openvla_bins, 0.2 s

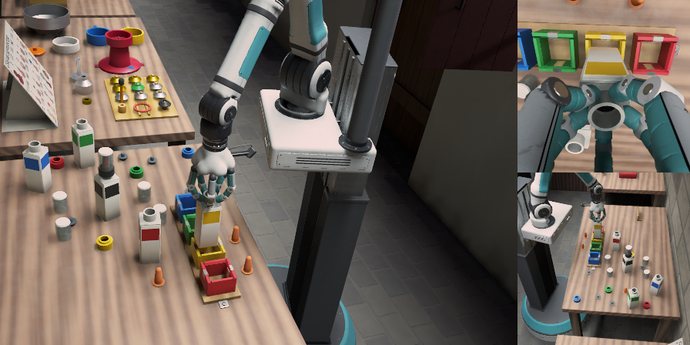R -123 58 1422, -12 82 57, -53 43 -73, 27, tips 0 -19 146, 21 -7 146, 14 19 147, -14 18 147, -19 -6 146. Base. Camera 1093, 11 -82 -56

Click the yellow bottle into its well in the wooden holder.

130 137 133 128 128 128 20 128 128 128 128 129 128 128 128 128 129 128 128 127 128 129 128 128 128
